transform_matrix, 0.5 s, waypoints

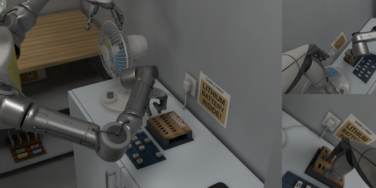R 651 38 904, 1 1 -100, 96 29 1, 14, tips 15 29 134, 17 73 136, 6 47 80, -11 43 71. L 465 145 1248, 0 0 -100, -100 0 0, 104, tips 9 10 133, 25 -112 135, 6 -113 135, -11 -113 131. Base. Camera 355 -1420 1990, 13 82 -56, 99 -16 1
right matrix: -0.295 0.956 0.007 0.651 0.956 0.295 0.005 0.038 0.003 0.009 -1.000 0.904; gripper: 0.014; thumb: 0.015 0.029 0.134; index: 0.017 0.073 0.136; middle: 0.006 0.047 0.080; ring: -0.011 0.043 0.071
left matrix: 0.000 -1.000 -0.002 0.465 -1.000 0.000 -0.001 0.145 0.001 0.002 -1.000 1.248; gripper: 0.104; thumb: 0.009 0.010 0.133; index: 0.025 -0.112 0.135; middle: 0.006 -0.113 0.135; ring: -0.011 -0.113 0.131
base: 0.000 0.000 0.000

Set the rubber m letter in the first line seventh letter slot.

right matrix: -0.311 0.950 -0.005 0.591 0.950 0.311 0.002 0.025 0.003 -0.004 -1.000 0.847; thumb: 0.016 0.029 0.135; index: 0.016 0.073 0.136
left matrix: 0.000 -1.000 -0.002 0.465 -1.000 0.000 0.001 0.144 -0.001 0.002 -1.000 1.248
